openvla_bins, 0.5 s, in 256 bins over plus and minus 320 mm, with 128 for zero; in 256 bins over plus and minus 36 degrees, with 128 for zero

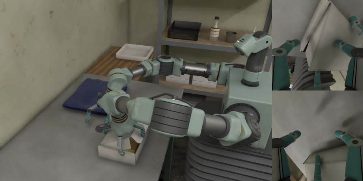R -171 160 1223, -37 90 22, 92 33 20, 104, tips 0 -60 146, 52 30 147, -52 30 147. L -37 199 1063, 14 68 72, -69 -46 56, 110, tips 0 62 146, 54 -31 147, -56 -33 146. Base. Camera 1657, 1 -87 -50

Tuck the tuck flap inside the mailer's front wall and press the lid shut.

128 128 128 128 128 128 189 128 128 128 128 128 128 128 128 128 123 131 132 131 123 134 173 128 128 128 128 128 128 129 129 128 128 128 128
